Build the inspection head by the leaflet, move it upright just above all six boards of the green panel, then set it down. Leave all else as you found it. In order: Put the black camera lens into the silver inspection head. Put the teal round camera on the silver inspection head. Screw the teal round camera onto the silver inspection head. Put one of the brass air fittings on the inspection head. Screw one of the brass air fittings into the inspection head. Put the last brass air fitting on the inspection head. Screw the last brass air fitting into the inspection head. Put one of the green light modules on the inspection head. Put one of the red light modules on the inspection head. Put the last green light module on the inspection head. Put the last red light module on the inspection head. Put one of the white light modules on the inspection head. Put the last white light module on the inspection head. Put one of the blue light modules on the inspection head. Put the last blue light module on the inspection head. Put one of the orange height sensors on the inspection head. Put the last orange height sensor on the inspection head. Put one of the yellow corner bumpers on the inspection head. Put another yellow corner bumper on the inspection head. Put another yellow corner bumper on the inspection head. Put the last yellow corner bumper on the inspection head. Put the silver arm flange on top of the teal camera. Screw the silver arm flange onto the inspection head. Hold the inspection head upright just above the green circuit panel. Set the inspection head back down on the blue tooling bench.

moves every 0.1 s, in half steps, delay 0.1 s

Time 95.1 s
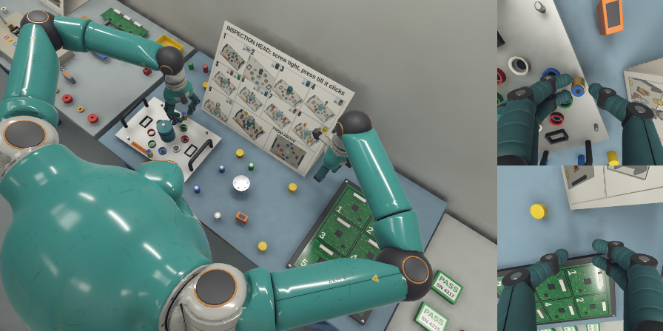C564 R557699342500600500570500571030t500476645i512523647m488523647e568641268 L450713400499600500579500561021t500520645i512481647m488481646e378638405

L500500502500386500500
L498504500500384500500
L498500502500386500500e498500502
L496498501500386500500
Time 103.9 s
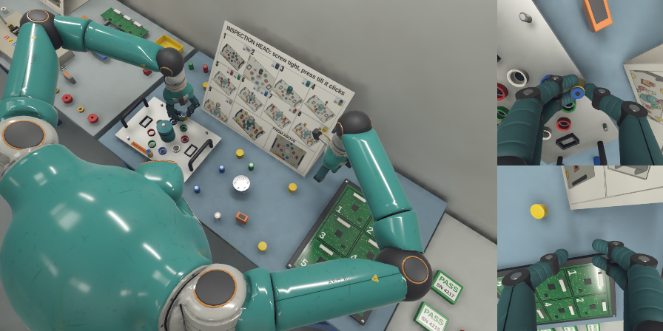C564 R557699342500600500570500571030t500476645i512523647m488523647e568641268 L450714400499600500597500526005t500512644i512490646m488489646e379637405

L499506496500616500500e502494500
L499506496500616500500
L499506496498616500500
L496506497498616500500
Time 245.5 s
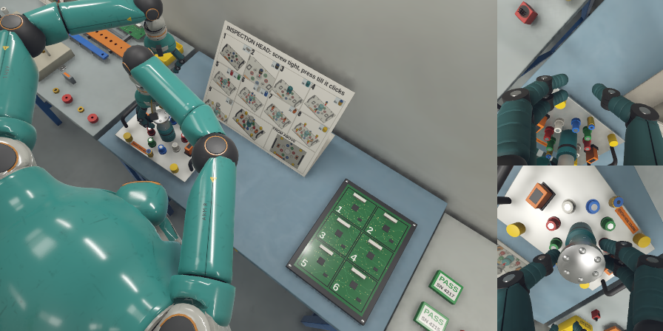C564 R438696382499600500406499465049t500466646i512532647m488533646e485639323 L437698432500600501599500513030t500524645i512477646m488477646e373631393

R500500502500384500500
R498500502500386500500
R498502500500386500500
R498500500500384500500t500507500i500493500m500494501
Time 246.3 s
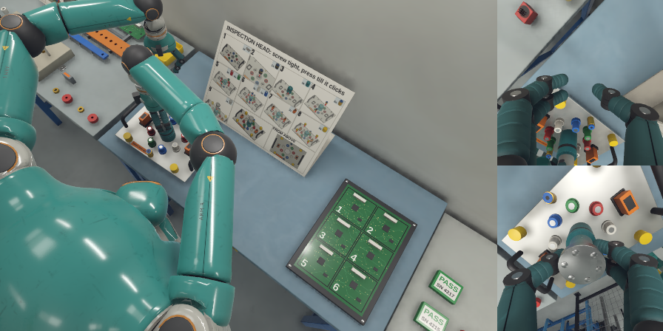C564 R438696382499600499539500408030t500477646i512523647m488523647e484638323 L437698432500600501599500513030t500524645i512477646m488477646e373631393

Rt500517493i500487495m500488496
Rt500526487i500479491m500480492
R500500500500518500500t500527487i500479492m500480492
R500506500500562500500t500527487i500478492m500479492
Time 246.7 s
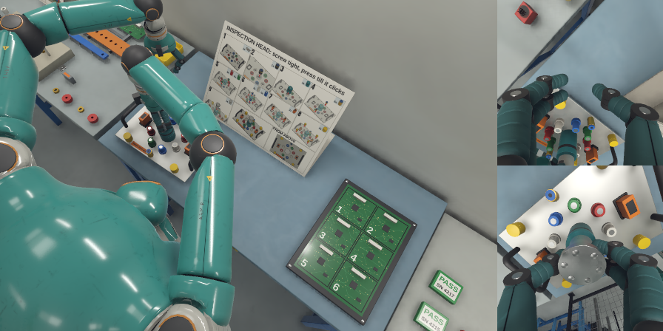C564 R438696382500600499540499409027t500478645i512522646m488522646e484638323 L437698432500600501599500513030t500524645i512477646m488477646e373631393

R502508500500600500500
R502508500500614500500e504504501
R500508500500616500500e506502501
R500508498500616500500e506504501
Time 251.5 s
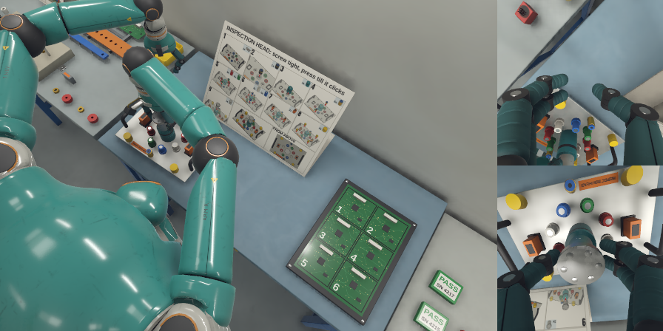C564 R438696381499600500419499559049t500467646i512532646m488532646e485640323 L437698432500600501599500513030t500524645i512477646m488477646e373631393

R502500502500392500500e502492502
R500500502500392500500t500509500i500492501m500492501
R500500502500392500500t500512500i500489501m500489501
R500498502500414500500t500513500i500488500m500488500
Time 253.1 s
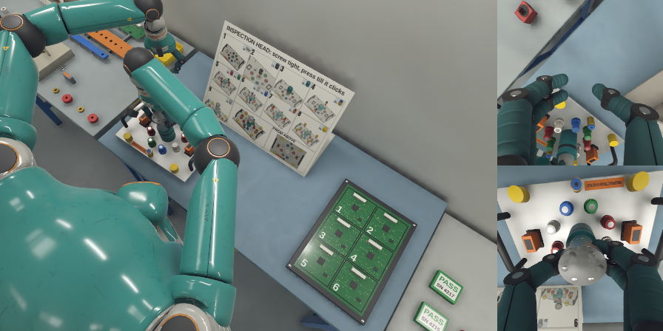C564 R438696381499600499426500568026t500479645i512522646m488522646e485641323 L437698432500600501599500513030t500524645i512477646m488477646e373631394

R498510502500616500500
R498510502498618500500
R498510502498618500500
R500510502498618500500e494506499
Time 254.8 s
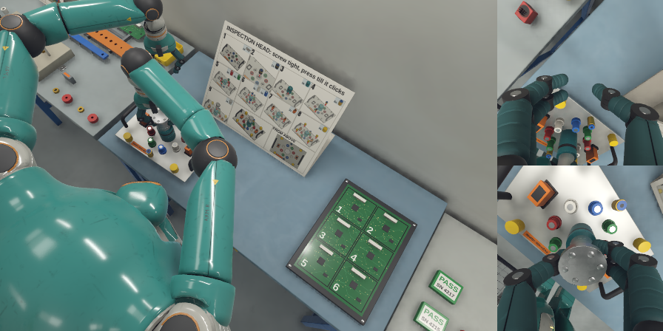C564 R437697381499600500595501530026t500479645i512522646m488522646e484643323 L437698432500600501599500513030t500524645i512477646m488477646e373631394

R502510500498534500500
hold
hold
R505486497
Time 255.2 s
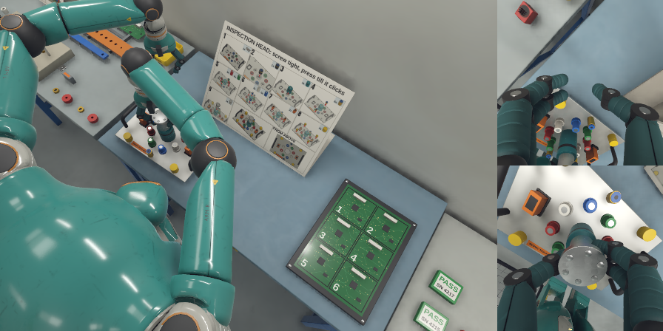C564 R437697381499600500599501512026t500479644i512522646m488522646e484644323 L436698432500600501599500513030t500524645i512477646m488477646e373631394

R512464492500502500500
R534448477500500500500
R559446461e581482487
R577454452i500477491m500478491e597494480
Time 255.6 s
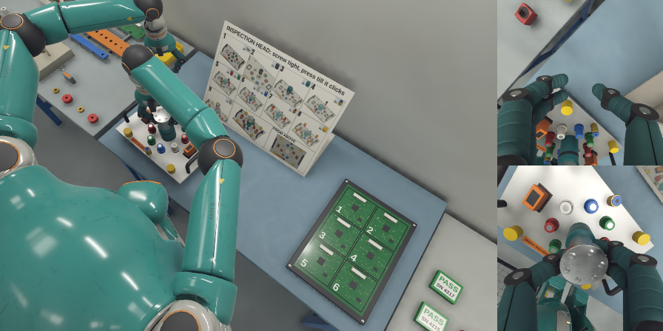C564 R440692379500600500599500512026t500479645i512523647m488522647e489642323 L437698432500600501599499513030t500524645i512477646m488477646e373631394

R584470449e600492472
R582484449e599486464
R582490449e592492459
R582490447e589498454
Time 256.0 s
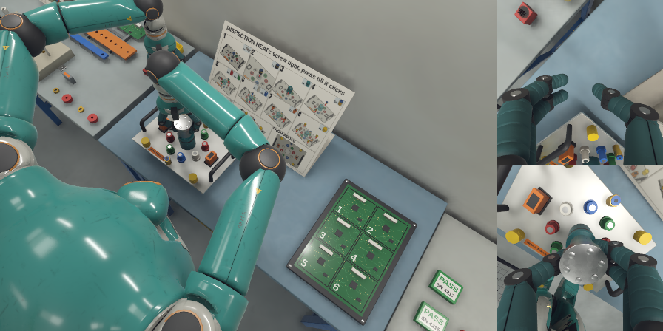C564 R458687369500600500599500512026t500479645i512523647m488522647e511641317 L437697432500600501599499513030t500524645i512477646m488477646e373631394

R582490447e586482450
R582492447e581478443
R582490449e573488439
R582492449e568498436
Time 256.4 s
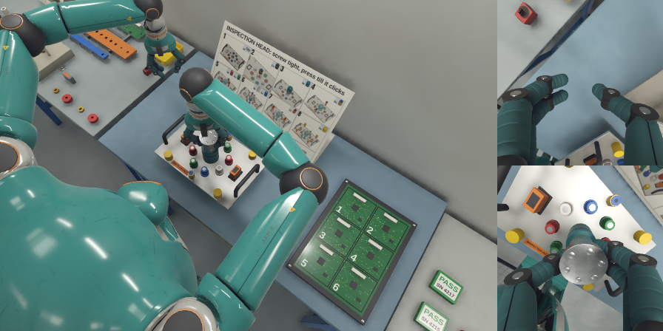C564 R476687357500600500599500512026t500479645i512523647m488522647e530639306 L437697432500600501599499513030t500524645i512477646m488477646e373631393

R582492449e564500434
R582490449e561498429
R582490449e555498426
R580490449e550496423
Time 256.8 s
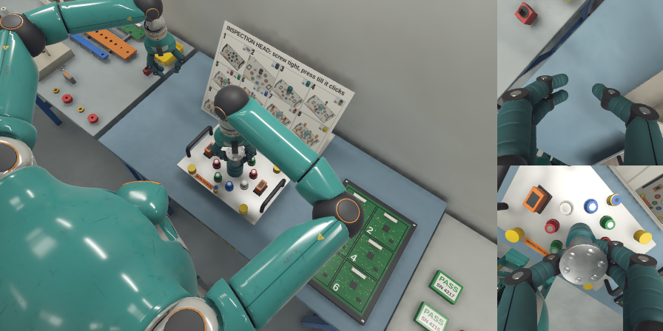C564 R495687346500600500599500512026t500479645i512523647m488522647e544640291 L437698432500600501599500513030t500524645i512477646m488477646e373631393

R580492449e546494421
R582492449e540492418
R582492447498500502500e534490417
R582488447e528486416
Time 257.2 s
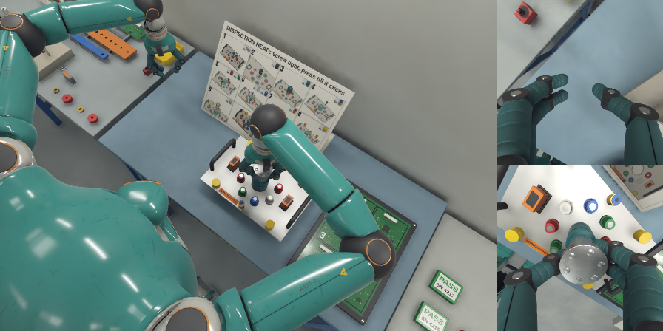C564 R513687335500600500599500512026t500479645i512523647m488522647e554640274 L437698432500600501599500513030t500524645i512477646m488477646e373631393

R582492449e524488419
R580492449e518486420
R582490449e513484421
R582488449e507482422
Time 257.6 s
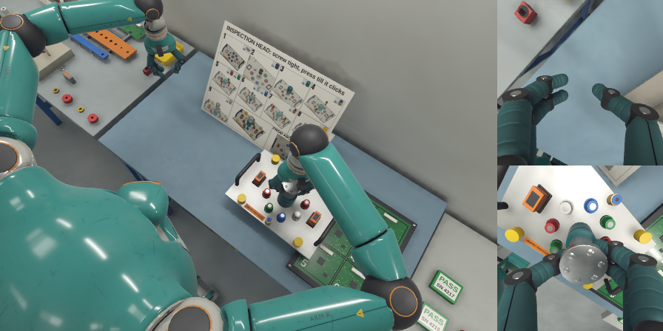C564 R531687323499600499599501512026t500479645i512523647m488522647e560638255 L437698432500600500599500513030t500524645i512477646m488477646e373631394

R583492451e504484430
R587490456e500482437
R588492462e498486449
R592490473e497488467
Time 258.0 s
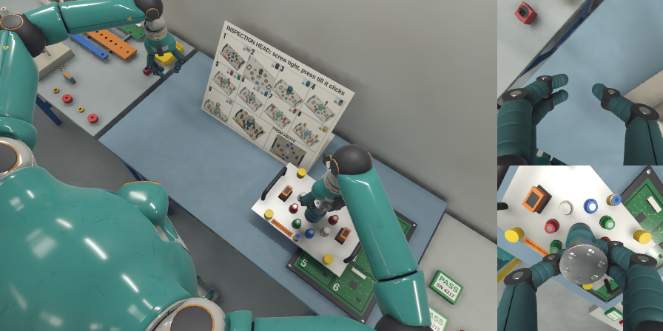C564 R549687313499600499599501512026t500479645i512523647m488522647e561635240 L437698432500600501599500513030t500524645i512477646m488477646e373631394

R593488487t500525489e498494488
R589490511e501502518
R579490536e502508547
R559490557e501510567
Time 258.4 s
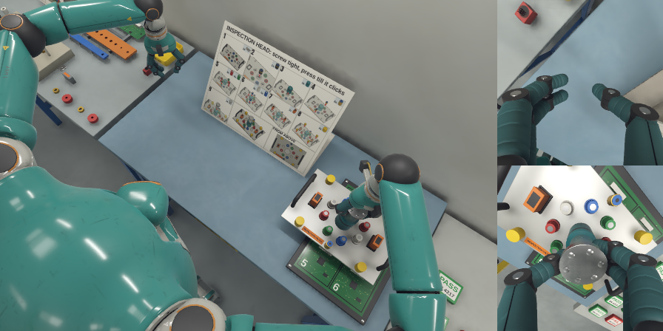C564 R570687311499600499599501512026t500479645i512523647m488522647e561634237 L437698432500600501599500513030t500524645i512477646m488477646e373631393

R536488563e498506571
R517488554e496502558
R508488536e495500540
R503488519e497498520
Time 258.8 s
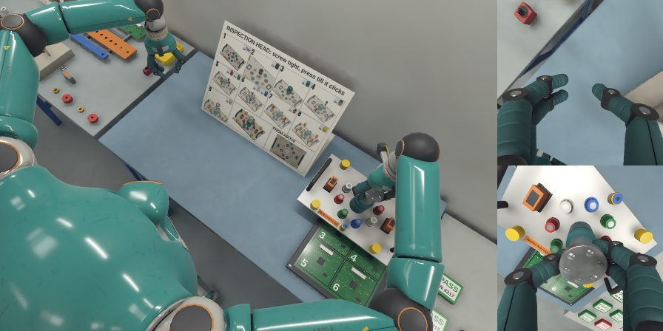C564 R580687322498600499599502512026t500479645i512523647m488522647e561637251 L437698432500600501599500513030t500524645i512477646m488477646e373631394

Re499496506
R496490501500500498500
hold
hold
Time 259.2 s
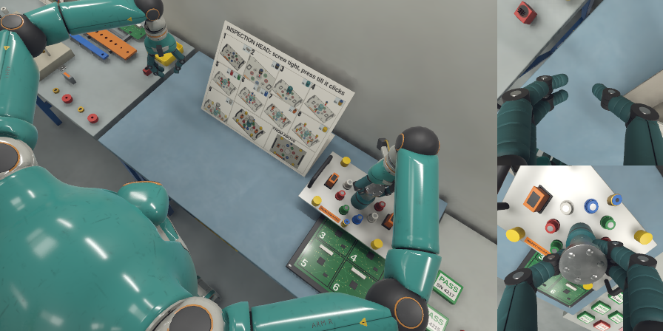C564 R580687325499600499599501512026t500479645i512522647m488522647e560637254 L437698432500600501599500513030t500524645i512477646m488477646e373631394

hold
hold
hold
R496490499
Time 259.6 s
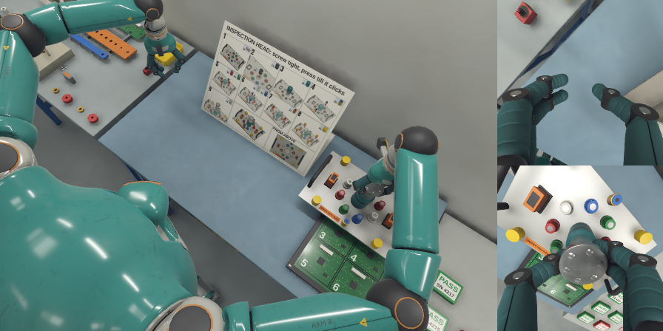C564 R580687325500600499599501512026t500479645i512523647m488522647e560637254 L437698432500600501599500513030t500524645i512477646m488477646e373631394

hold
hold
hold
R513486486503494496500
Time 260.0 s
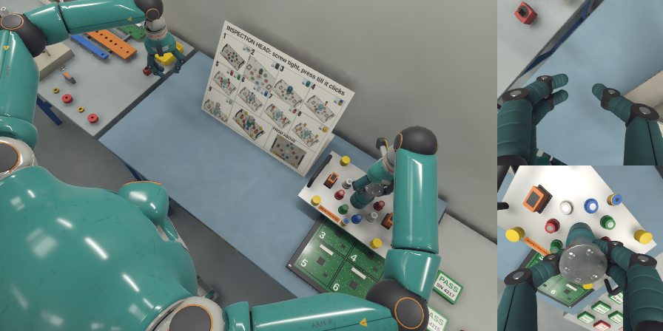C564 R580687325499600499599501512026t500479645i512523647m488522647e560637254 L437698432500600501599500513030t500524645i512477646m488477646e373631394

R527486470503488492500
R546486457503490494500
R559488449
R563488450
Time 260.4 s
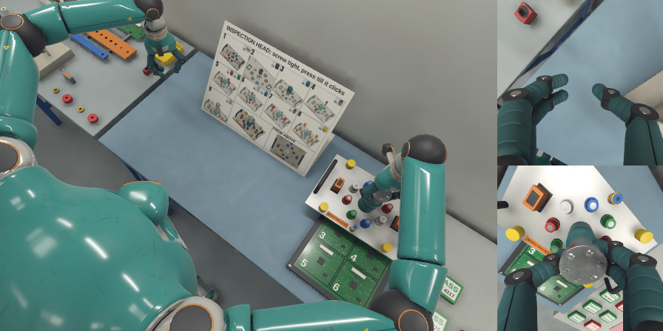C564 R586686320502600501598497518026t500479645i512522647m488522647e561636248 L437698432500600501599500513030t500524645i512477646m488477646e373631394

R554488458e499490482
R538490470i500477490m500477490e500490490
R524490478e499494494
R510490490e501496496
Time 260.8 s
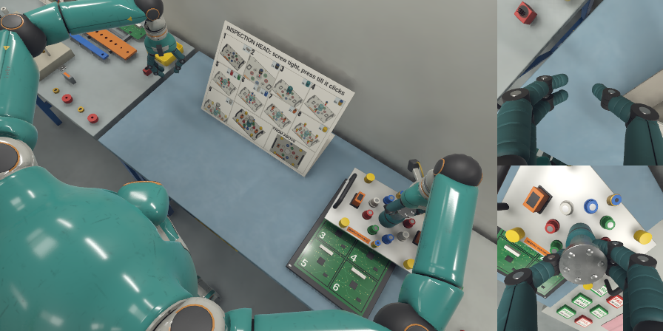C564 R598686311502600502598498518026t500479645i512522647m488522647e561635244 L437698432500600501599500513030t500524645i512477646m488477646e373631394

R499488496e501494496
R478488498e500494488
R460486495e498492475
R436488493e498492465
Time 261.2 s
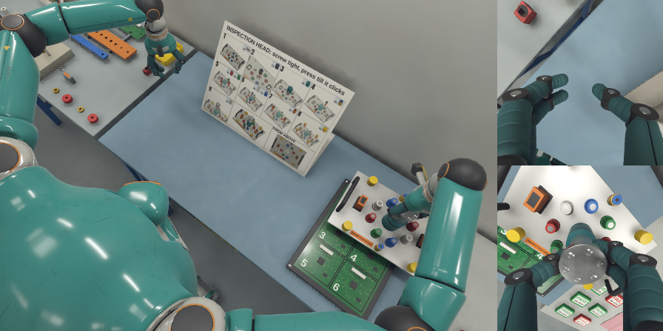C564 R598687309502600501598497518026t500479645i512522647m488522647e561635243 L437698432500600501599500513030t500524645i512477646m488477646e373631394

R420490491e498490461
R410490491e498488463
R410488491e497488471
R420488493e496488475
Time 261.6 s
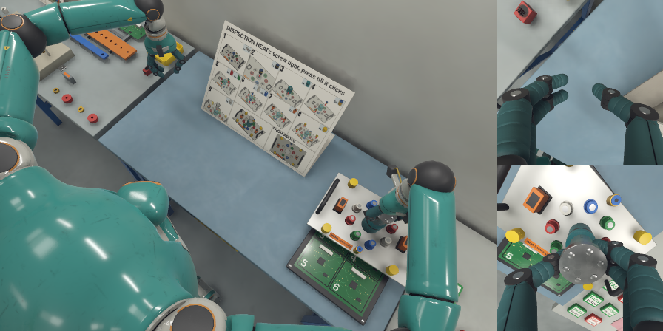C564 R582687307503600501598497518026t500479645i512522647m488522647e561633234 L437698432500600500599500513030t500524645i512477646m488477646e373631394

R430488492e497490483
R448490493e498494489
R466488496e499494494
R484490499e499494496
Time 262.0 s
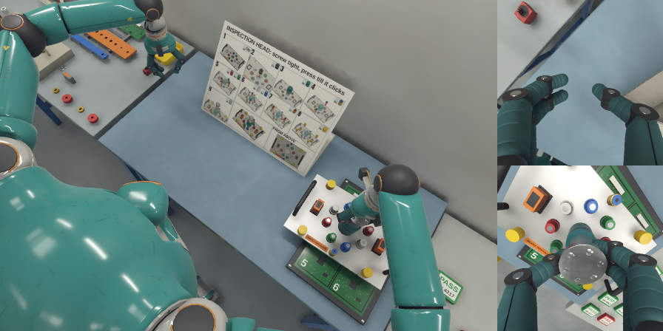C564 R567686305503600501598497518026t500479645i512522647m488522647e560632230 L437698432500600501599500513030t500524645i512477646m488477646e373631393

R496492499e500496500
R514488490e497492491
R530490477e495490479
R549488460e493486470
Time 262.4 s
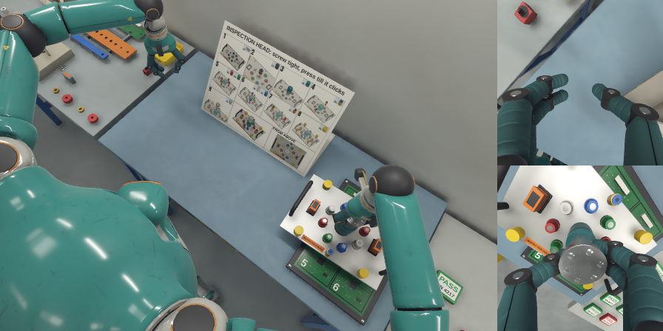C564 R567687304502600501598497518026t500479645i512522647m488522647e560632229 L437698432500600500599500513030t500524645i512477646m488477646e373631394

R561488451e492486466
R561488450e491486468
R554488456e492488474
R538490468e494488485
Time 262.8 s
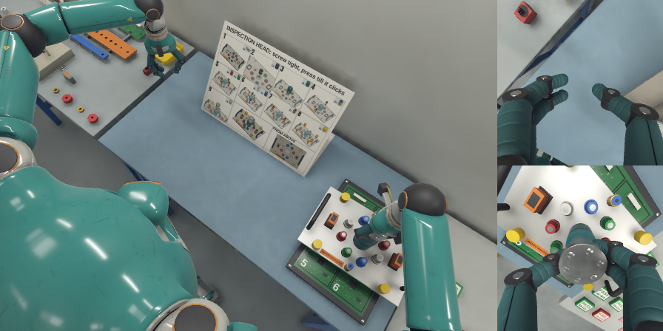C564 R579686295502600501598498518026t500479645i512522647m488522647e558629222 L437698432500600501599500513030t500524645i512477646m488477646e373631394

R524488480
R512488492
R498488498
R480488499
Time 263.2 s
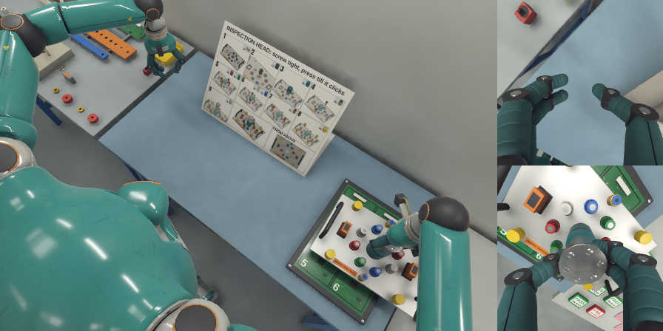C564 R585686290502600501598498518026t500479645i512522647m488522647e557628220 L437698432500600501599500513030t500524645i512477646m488477646e373631393

R460488495
R437488491
R420490491
R410490491
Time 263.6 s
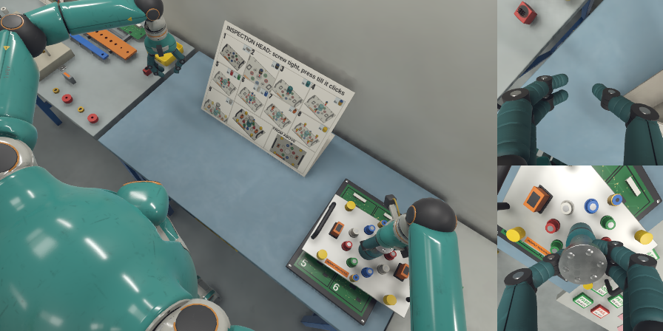C564 R578686289503600501598497518026t500479645i512522647m488522647e556626216 L437698432500600501599500513030t500524645i512477646m488477646e373631393

R410488491
R418488492
R430490492
R450490496
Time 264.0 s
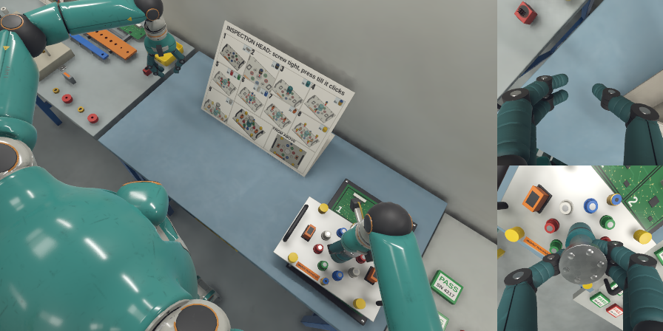C564 R559686287503600501598497518026t500479645i512522647m488522647e554623212 L437698432500600501599500513030t500524645i512477646m488477646e373631393

R466490496
R484490499
R496490497
R514490488
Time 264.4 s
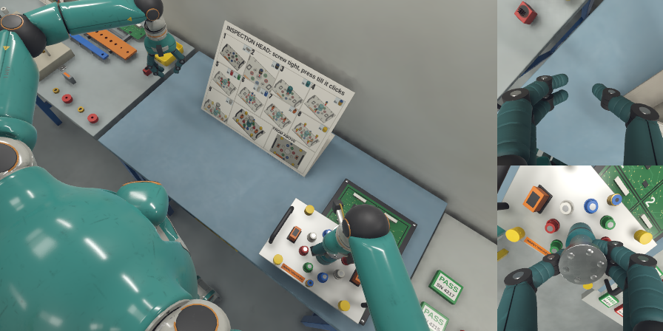C564 R551686286503600501598497518026t500479645i512522647m488522647e553622211 L437698432500600501599500513030t500524645i512477646m488477646e373631393

R530488477
R549488462
R561490451
R561490451
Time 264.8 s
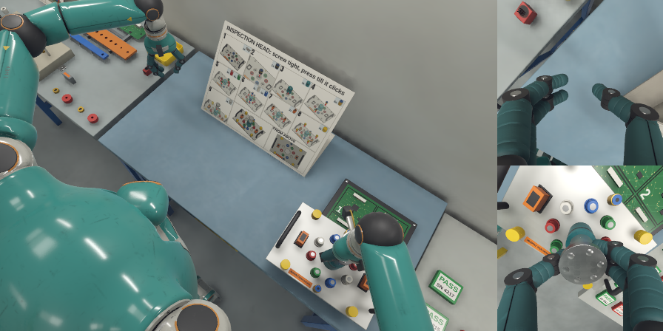C564 R558686282502600501598498518026t500479645i512522647m488522647e550619207 L437698432500600501599500513030t500524645i512477646m488477646e373631393

R554490456
R540488468
R524488480
R510488490
